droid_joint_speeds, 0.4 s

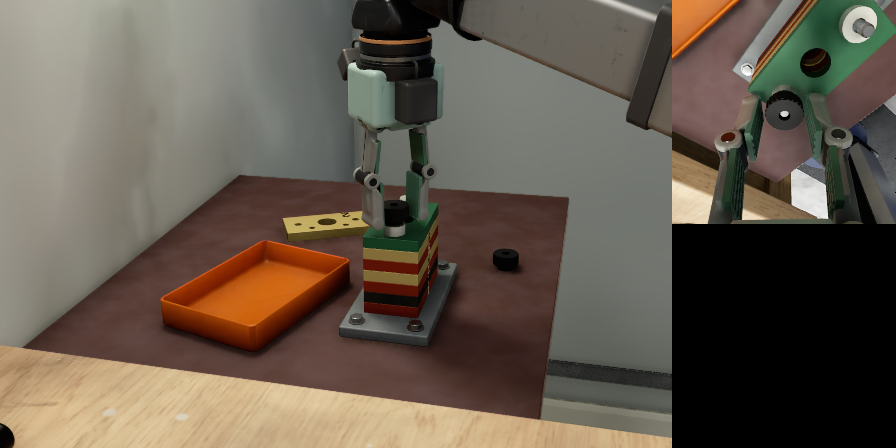R joints 31 103 140 140 0 -103 -164, 673 -366 119, 0 0 -100, -73 -68 0, 34. Torso joints 513. Base. Camera 490 371 399, 29 -89 -36, -95 -30 -3

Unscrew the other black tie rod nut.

[0.00, 0.00, -0.001, 0.000, -0.01, 0.00, 2.05, 0.65, 0.000, 0.000, 0.000, 0.000]
